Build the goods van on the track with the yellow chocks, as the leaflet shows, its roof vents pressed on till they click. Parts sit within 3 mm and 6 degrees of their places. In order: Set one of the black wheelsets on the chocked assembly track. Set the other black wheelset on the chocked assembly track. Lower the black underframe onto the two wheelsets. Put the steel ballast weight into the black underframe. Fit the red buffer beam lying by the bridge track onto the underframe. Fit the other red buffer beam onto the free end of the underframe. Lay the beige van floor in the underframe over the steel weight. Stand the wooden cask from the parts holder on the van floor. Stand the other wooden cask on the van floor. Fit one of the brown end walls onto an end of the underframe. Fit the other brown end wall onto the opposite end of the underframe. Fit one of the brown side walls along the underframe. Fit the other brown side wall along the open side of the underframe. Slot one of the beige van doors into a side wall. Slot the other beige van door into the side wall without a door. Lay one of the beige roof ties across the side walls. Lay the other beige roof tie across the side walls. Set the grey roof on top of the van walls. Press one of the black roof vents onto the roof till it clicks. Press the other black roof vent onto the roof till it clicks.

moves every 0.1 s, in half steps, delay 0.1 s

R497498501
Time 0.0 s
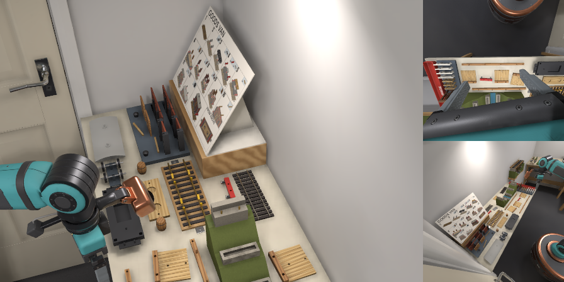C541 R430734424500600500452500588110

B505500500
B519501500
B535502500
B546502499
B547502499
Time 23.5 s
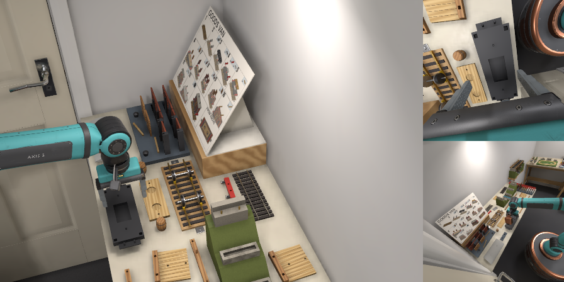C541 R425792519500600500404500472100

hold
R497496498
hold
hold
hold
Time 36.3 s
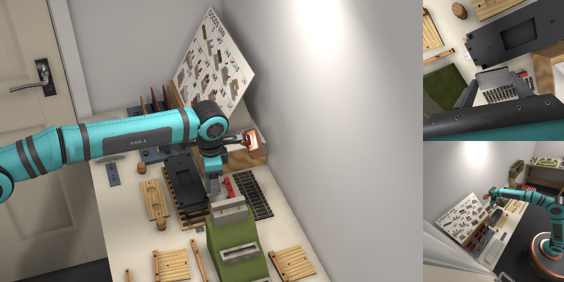C541 R484785532500600500483500599070

R405504570502480501500
R437524545502488501500
R470536521
R492532505
hold
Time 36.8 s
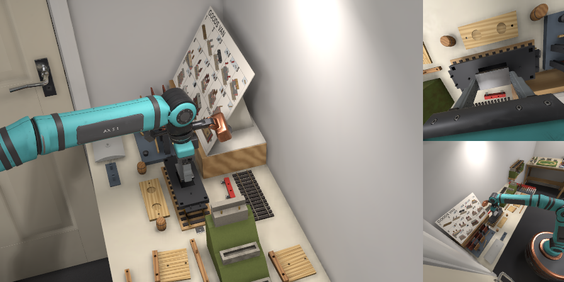C541 R469789544502600502473499596070

hold
hold
hold
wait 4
R498500499
R498504499496498502500
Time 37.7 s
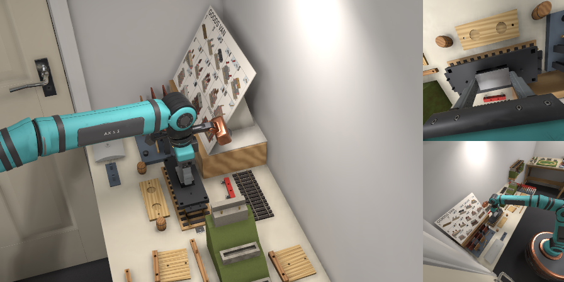C541 R469790544501600501473499596070

R498506499
R498508499
R498494499499500502500
hold
hold
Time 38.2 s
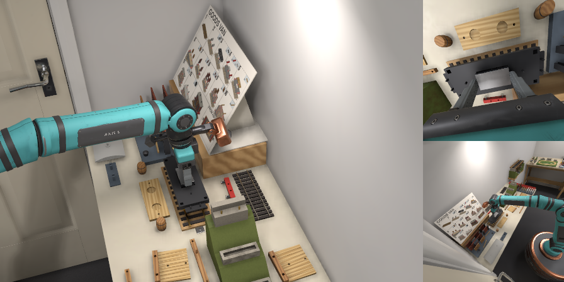C541 R469791544501600500472500596070

hold
hold
hold
R498496499499500502500
hold
R498498499
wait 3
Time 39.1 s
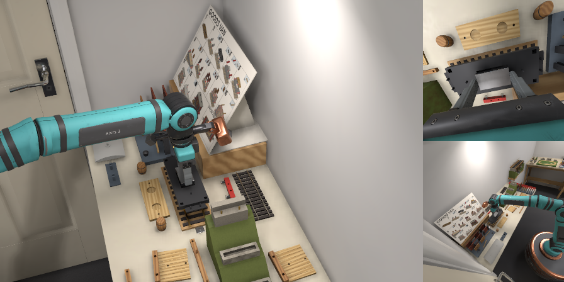C541 R469791544500600500472500596070

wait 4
R498498499
R498502499
R498508499
R498510499498500503500
R498512499
R498496499500500500500
R497494498498500503500
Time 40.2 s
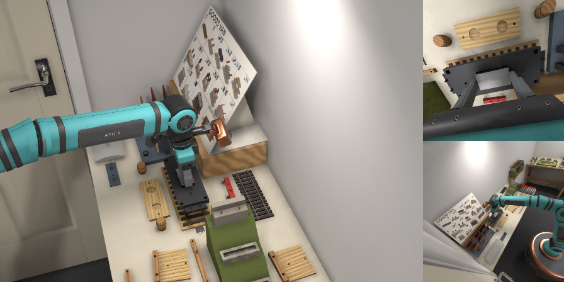C541 R469793544502600501472499596070

hold
hold
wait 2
R497496501498500503500
R497492501
R499488502
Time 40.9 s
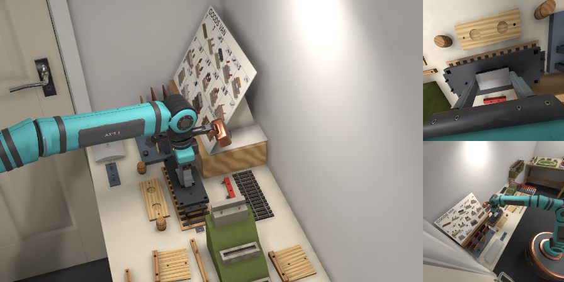C541 R469792544500600500472500596070

hold
hold
hold
R498498499
hold
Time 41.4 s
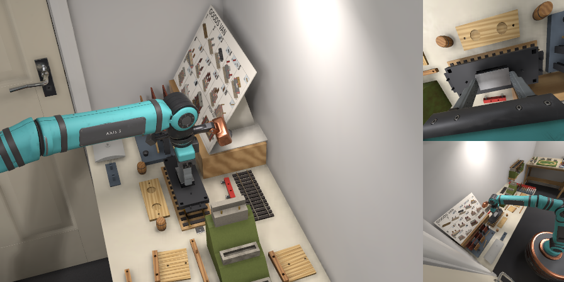C541 R469791544500600500472500596070

hold
hold
hold
hold
hold
hold
R499498497499500502500
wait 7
R498500499
R498504499
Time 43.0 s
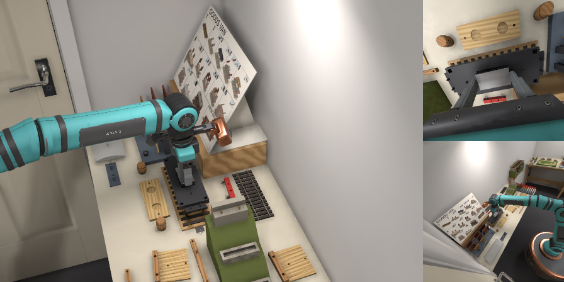C541 R469791543500600500472500596070

R498508499
R500508500
R497508501
R497506501
R497506501
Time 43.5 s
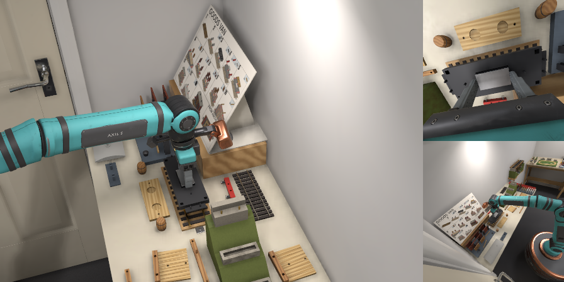C541 R469794544499600500472500596070

R498502499
hold
hold
hold
R498496499500500500511
hold
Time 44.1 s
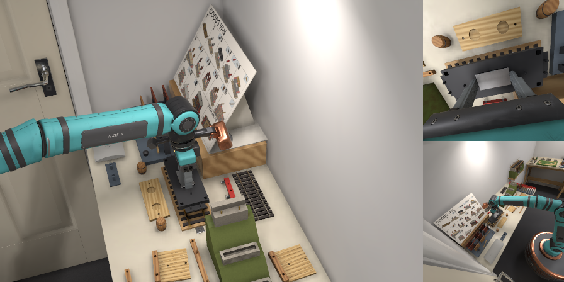C541 R469794544499600500472500596070

hold
hold
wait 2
R498472499
R500442500
R506406499501500498500
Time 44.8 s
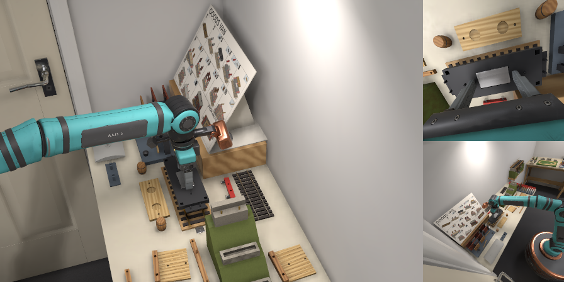C541 R469790544499600499472500596081

R514386500
R531376501500502496500
R546380503502502494518
R560398503503504492500
R572418503503504492500
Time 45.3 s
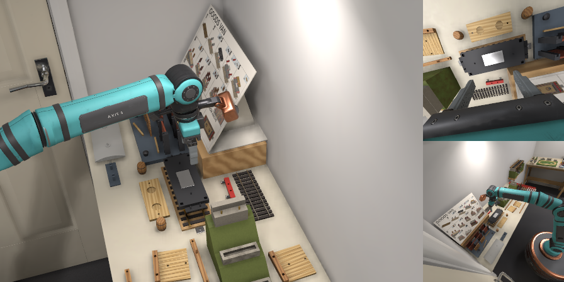C541 R477764544502600501473500596099

R579446503501506491500
R581472504501506491500
R582514503501506491500
R580552501502504489500
R563588502
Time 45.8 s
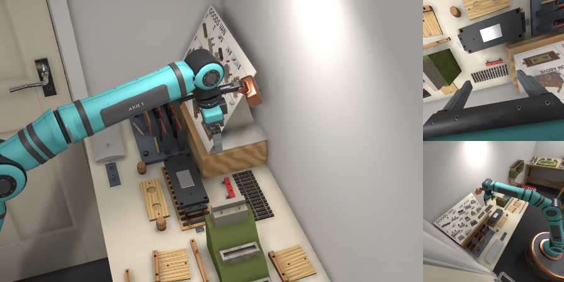C541 R495762545509600502478500597099

R538602500502502494500
R516612501
R503614499
R498612499
R497608501
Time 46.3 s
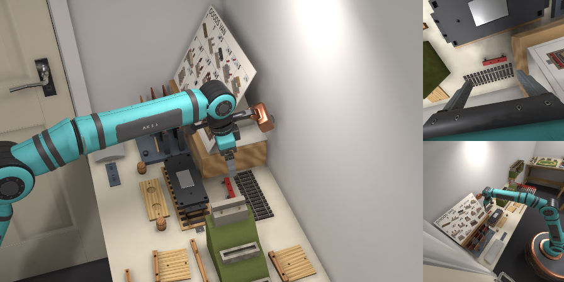C541 R501787545511599502478500598099

R498586499
R497564501
R498532499
hold
hold
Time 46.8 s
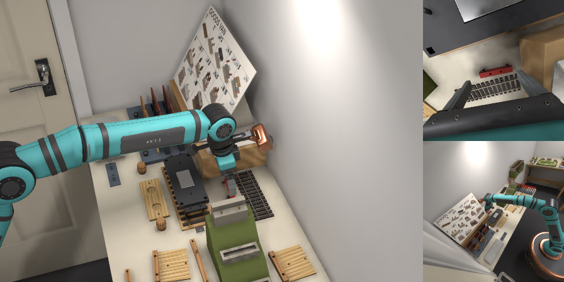C541 R501801545511599502478500598099

hold
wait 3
R497510505
R495524508
R495538508
R495540504
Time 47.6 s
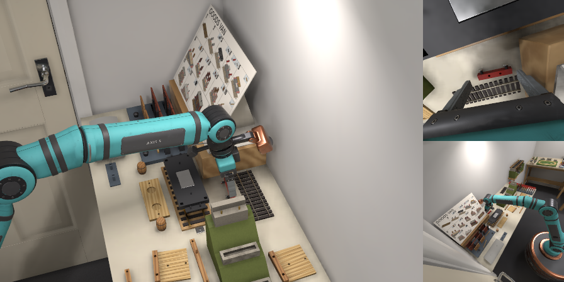C541 R500805546511599502478500598099

R497534501
R497528501
hold
R498504499
R498498499
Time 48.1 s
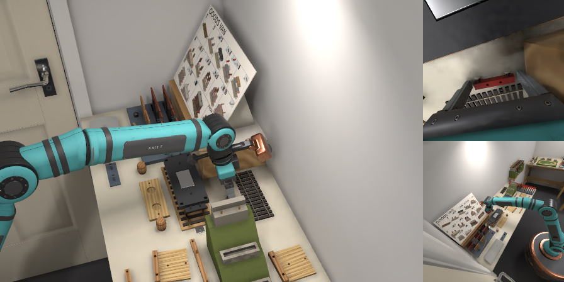C541 R500811546511599502478500598099

R498498499500500500482
hold
hold
hold
hold
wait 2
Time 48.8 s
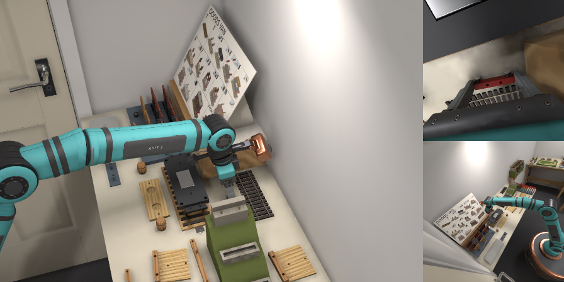C541 R500811546511599502478500598086

R498496499500500500494
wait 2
R498470499
R497440501
R497402501
R497380501
R500364500
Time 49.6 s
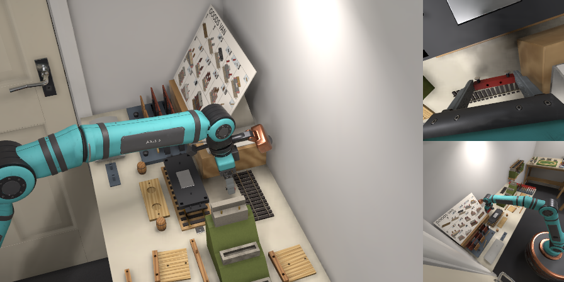C541 R500796546511599502478500598086

R498360499
R494360501500504500500
R485364505500510500500
R465374511500524500500
R443394515500538500500
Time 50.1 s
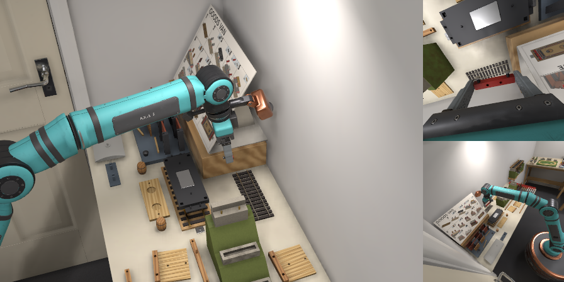C541 R498766547511599502485500599086

R426436519500548500500
R422482521498552499500
R420520525498554499500
R419540529500560500500
R417552537500572500500
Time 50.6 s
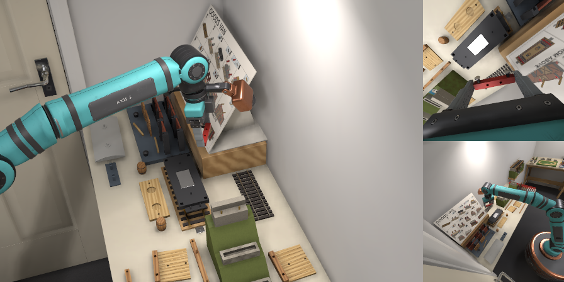C541 R481761553512599496526500596086

R418562547500584500500
R424568556500590500500
R434566558500590500500
R449558553500582500500
R462552547501572503500
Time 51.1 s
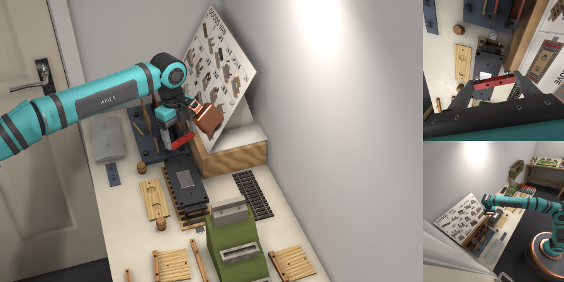C541 R465776564508599490581500558086

R474552540501558503500
R481554533502546501500
R489554521500528500500
R492548509500514500500
R498532499
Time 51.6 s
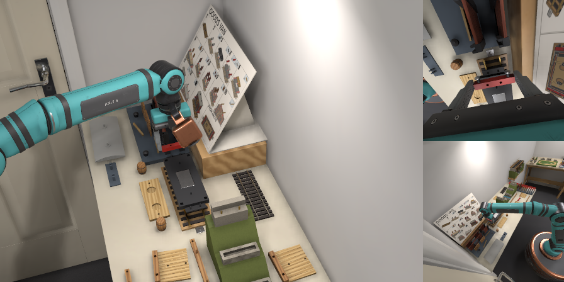C541 R461789572503599488596500529086

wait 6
R499496497
hold
hold
hold
hold
hold
R498500499
R498504499
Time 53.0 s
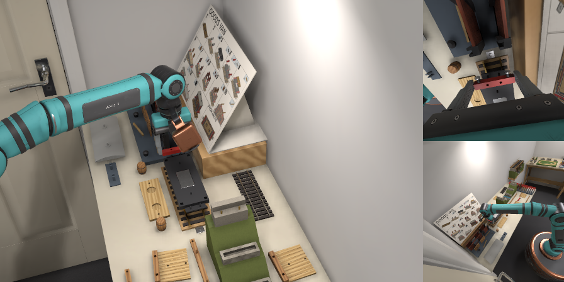C541 R461791571503599488596501528086

R497506498
R497508498
R498508499
R498508499
R498508499
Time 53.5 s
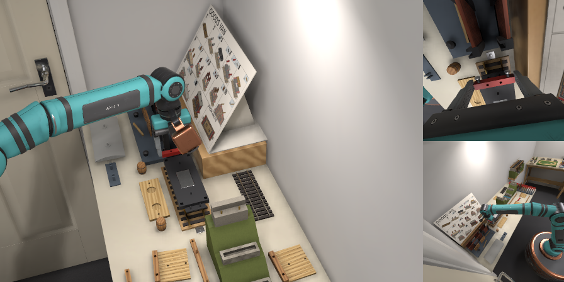C541 R461793571503599488596501528086

R499508497
R499508497
R499508497
R498506499
hold
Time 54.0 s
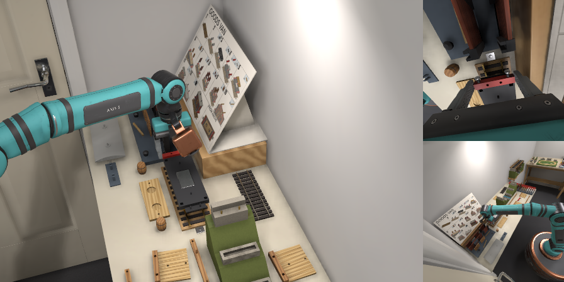C541 R461796571503599488596501528086

hold
hold
R499498497500500500511
hold
hold
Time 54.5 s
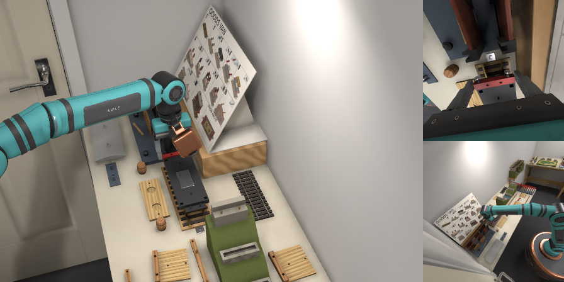C541 R461796571503599488596501528097

hold
R498492499
R499472497
R500452488
R503446454503500499500
R506454413
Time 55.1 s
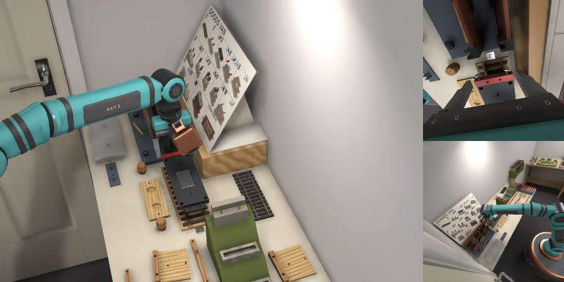C541 R461791570503599488596501528097

R510472381504502500500
R513488366503502502460
R512498363502502501460
R511500362502502501460
R511498362503502499460
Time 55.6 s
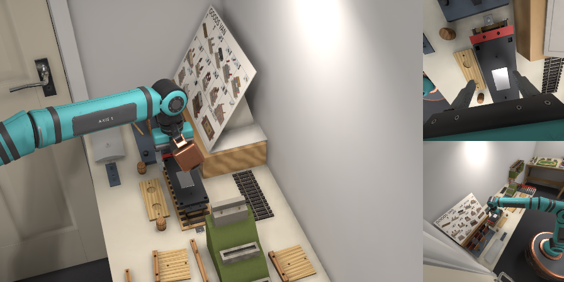C541 R463787543502600491596501527060

R512498363503502499474
R512498363502502501500
R512500363502502501500
R512500363
R511498362501502498500
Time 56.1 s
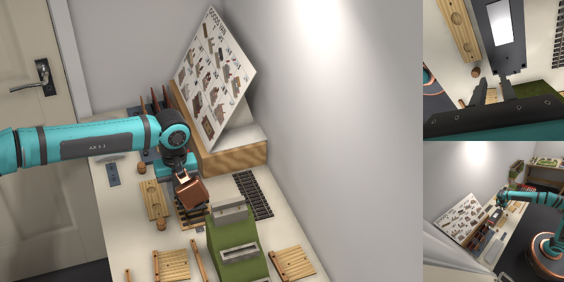C541 R467787512501600494597501526029

R512498363502502501500
R511498362502504501500
R512498363
R511500364501502498500
R511500364503502499500
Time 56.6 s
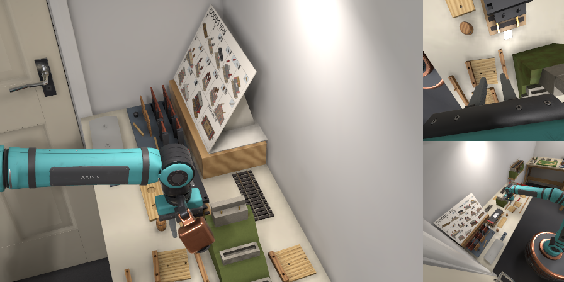C541 R470788480500600496597501524029

R511500364
R512498363502502501500
R511498364500502500500
R511498364500502500500
R510502366500502500500
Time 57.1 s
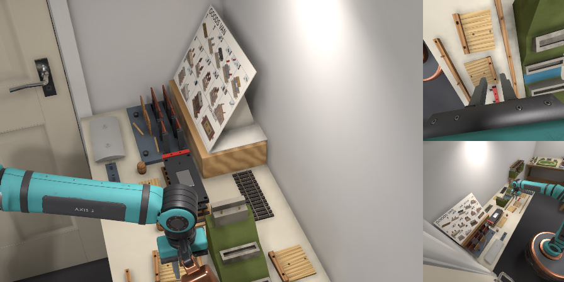C541 R473788448500600499597500522029

R511518372502502501500
R510536385
R508554422500502500500
R503558459
R498540489
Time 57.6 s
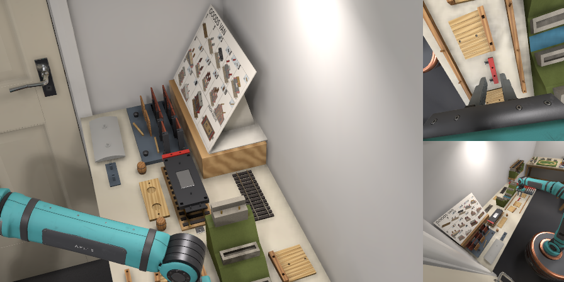C541 R475796423499600500598501521029

hold
hold
R499498502
hold
hold
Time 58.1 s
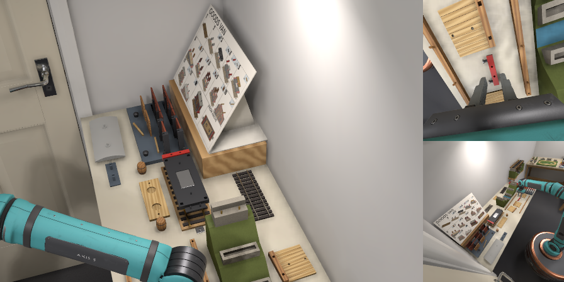C541 R475800422500600500598501521029

R497496501
R496496502
hold
R496496502
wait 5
R497512501
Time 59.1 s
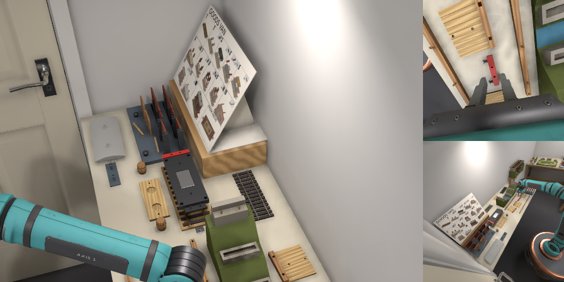C541 R475800423500600500598501521029

R496528502501500498500
R496542502
R496542502
R499536502
R499526502
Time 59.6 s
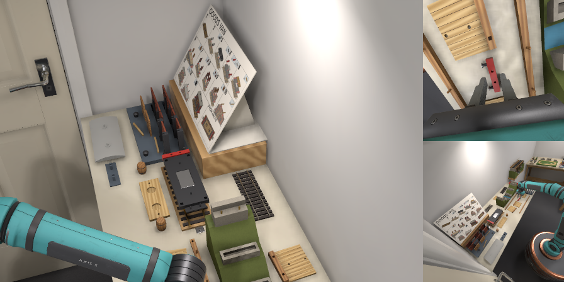C541 R475808423500600500598500521029

R497514501
hold
hold
R499496502500500500481
hold
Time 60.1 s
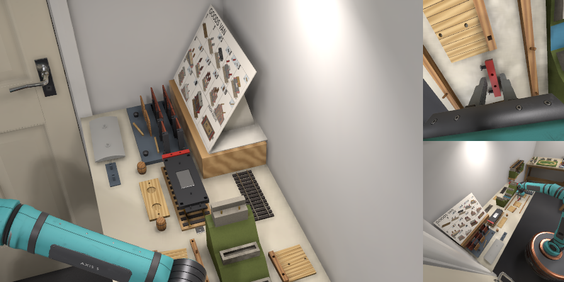C541 R475810423500600500598500521023

hold
R497498501500500500494
hold
hold
R498498499500500500504
hold
hold
R498500499
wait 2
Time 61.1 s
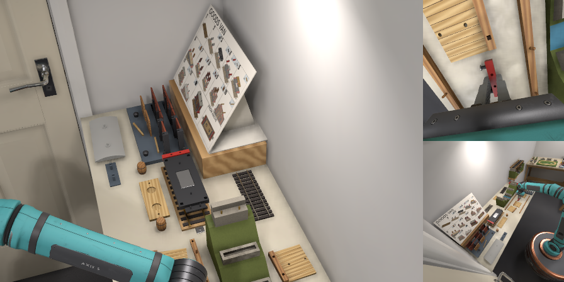C541 R475810423500600500598500521014

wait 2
R496470502
R494440506500498500500
R487400520501488498500
R478386538501478498500
R464400560500464500500
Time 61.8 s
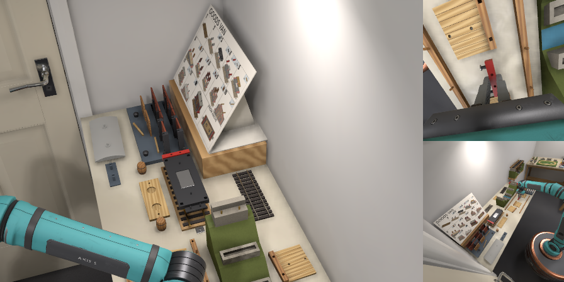C541 R474799425500600500597500525014

R453428577500456500500
R451462587500450500500
R453480591500448500500
R456490605500440500500
R461492623502434501500
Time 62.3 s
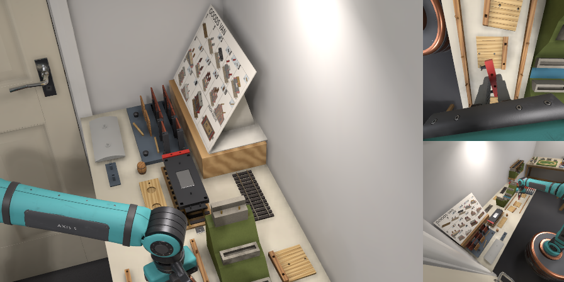C541 R464786443500600500581500558014

R472488636502428501500
R486490643502428501500
R502490644502430501500
R518490642503432499500
R532490639503436499500
